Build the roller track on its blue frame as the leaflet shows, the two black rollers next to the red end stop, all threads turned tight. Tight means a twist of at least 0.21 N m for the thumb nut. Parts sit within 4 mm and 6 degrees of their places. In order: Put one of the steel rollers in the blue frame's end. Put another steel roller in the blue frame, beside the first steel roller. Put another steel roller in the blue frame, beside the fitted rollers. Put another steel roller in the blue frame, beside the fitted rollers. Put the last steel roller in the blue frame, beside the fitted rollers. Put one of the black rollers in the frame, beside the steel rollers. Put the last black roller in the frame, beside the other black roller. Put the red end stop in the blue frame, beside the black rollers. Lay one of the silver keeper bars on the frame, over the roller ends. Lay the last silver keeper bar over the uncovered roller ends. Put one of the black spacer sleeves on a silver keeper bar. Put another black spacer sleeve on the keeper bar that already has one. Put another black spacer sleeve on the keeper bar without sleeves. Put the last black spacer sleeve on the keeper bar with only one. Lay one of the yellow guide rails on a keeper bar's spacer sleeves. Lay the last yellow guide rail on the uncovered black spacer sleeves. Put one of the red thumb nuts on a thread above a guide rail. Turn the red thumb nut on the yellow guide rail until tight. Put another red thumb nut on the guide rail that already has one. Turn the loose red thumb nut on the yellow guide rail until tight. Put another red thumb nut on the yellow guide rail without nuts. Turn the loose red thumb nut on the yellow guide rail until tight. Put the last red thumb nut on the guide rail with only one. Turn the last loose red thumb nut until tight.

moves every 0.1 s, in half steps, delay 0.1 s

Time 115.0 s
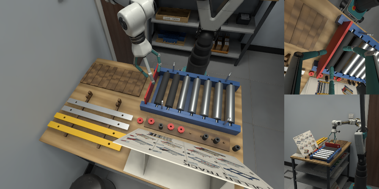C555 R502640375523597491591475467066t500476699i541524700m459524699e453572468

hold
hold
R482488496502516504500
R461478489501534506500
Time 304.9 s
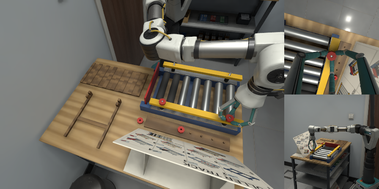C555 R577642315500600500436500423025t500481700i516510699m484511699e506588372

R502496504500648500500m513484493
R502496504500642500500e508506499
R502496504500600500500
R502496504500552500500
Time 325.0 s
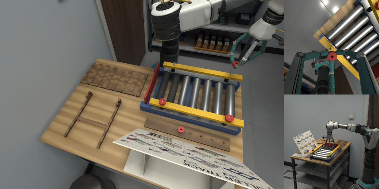C555 R599626374488599501401488503025t500482698i517510699m483510699e517568372

R500498502500500500500
R500500502500498500500
R500516502500492500500
R502536504500484500500
R502550504500480500500
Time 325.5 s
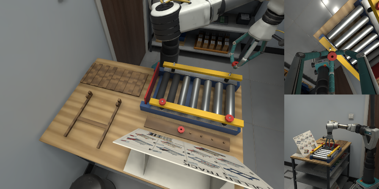C555 R598627374488599501401488501025t500482698i517510699m483510699e516568372

R502552504500480500500
R502544504500486500500
R500536504
R500528502
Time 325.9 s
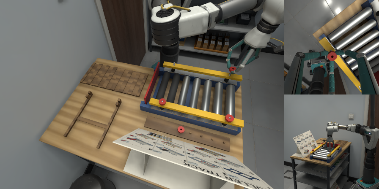C555 R599636374488599500401488490025t500482698i517510699m483510699e516573372

R500522502
R500512502498500500500
hold
R500500504
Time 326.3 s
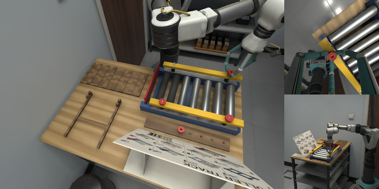C555 R599640374488599499401488489025t500482699i517509699m483510699e516575371

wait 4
R498500504
hold
hold
hold
Rt500506499i490496497m509495497
Rt500501500i499500500m500500501
Rt500499500i501500500m499501500
Rt500499500i501501500m499501500
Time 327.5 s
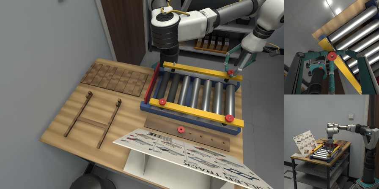C555 R599640374488599499401488489027t500480699i518510699m483510700e516576371

Rt500498500i501501500m498501500
Rt500498500i502501500m498501500
Rt500496500i503502500m497502500
hold
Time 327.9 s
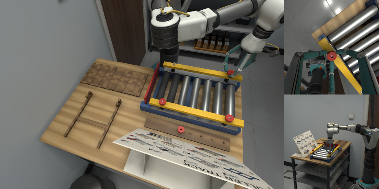C555 R598641374488599499401488489033t500477699i520511699m481511700e516576371

Rm498501500
Ri501501500m498501500
R498498502501500494500
R494500501502500480500t500499500e448508502
R490502501502500476500
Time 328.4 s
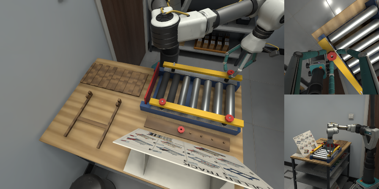C555 R598641374488599499401488489039t500475699i522513699m478513700e515576371

R492500501502500482500
hold
hold
hold
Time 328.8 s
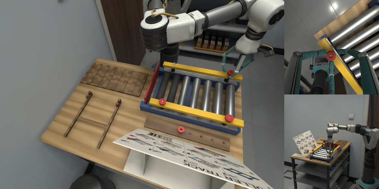C555 R598641374499600500401499489040t500474699i523513699m477513700e507577372

hold
hold
Rt500502500i498499500m502498500
R500498504500502498500t500504500i496498500m504497500
R500498504500508498500t500504500i496498500m504498500
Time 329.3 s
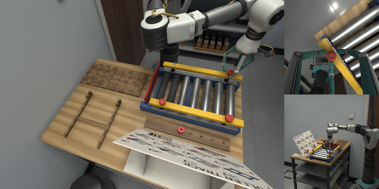C555 R598641374499600500401499489037t500475699i522512699m478512700e507577372

R500498502500522500500t500504500i496498500m505498500
R500498502500562500500t500504500i496498500m505498500
R500498502500604500500t500499500i496498500m504497500e496492502
R500498502500634500500t500502499i497499499m503498499
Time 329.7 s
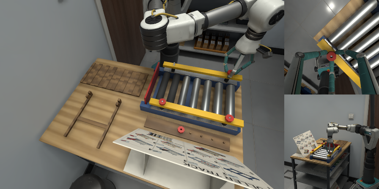C555 R598641374500600500401500510028t500479700i518510700m483511700e507577372

R500496504500644500500t500507498i490496497m509493497
R502496502500648502500t500513496i485492494m515490493
R502496502500648502500m515489493e500496500
R500496502500648500500t500510497i488492495m512489494
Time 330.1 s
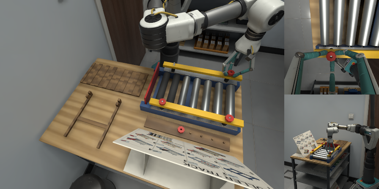C555 R598642375500600501442499581025t500480699i515509699m486511699e506576372

R500496502498648500500t500509498i489493496m511489495
R500496502498648500500t500510497i487492495m513488494e494492501
R500496502500648500500t500512497i486491495m515487494
R500496502500648500500i485490494m516486493
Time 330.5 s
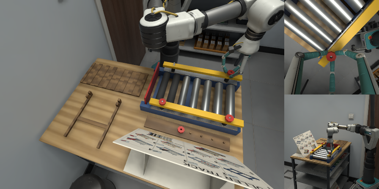C555 R598642375500600500525500597025t500480699i515509699m485512699e506575372

R498496500500648500500e494492501
R498496500500650500500t500512496
R498496502500650500500
R498496502500648500500
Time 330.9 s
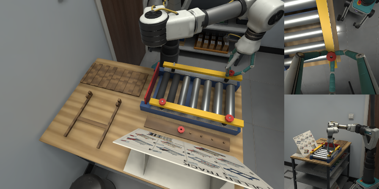C555 R598642374501600500591499542025t500480699i515510699m485512699e506574372

R498496502500648500500e500494500
R498496502500648500500
R496496502500648500500
R496496504500648500500e498490502
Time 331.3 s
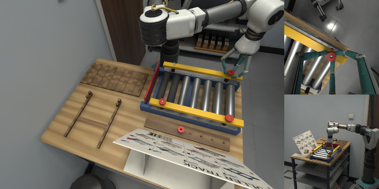C555 R598642374500600500590499457024t500480698i515509699m486512699e506573372

R496496504500648500500i484490494m514485494
R498496504500648500500
R498496504500648500500e500496500
R497496506500648500500
